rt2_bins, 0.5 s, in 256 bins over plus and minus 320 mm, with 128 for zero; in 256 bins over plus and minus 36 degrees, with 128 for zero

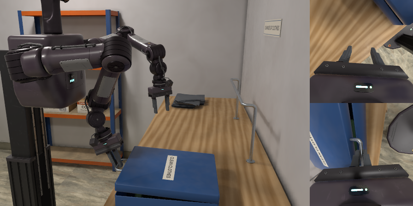R 315 -44 135, 40 1 -91, -91 -5 -40, 10. L 434 304 272, 9 0 -100, -78 -62 -7, 56. Base. Camera 653 -1043 674, -18 95 -26, 98 18 0

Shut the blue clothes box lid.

0 127 128 123 129 131 125 237 128 128 128 128 128 128 125 128 128 128
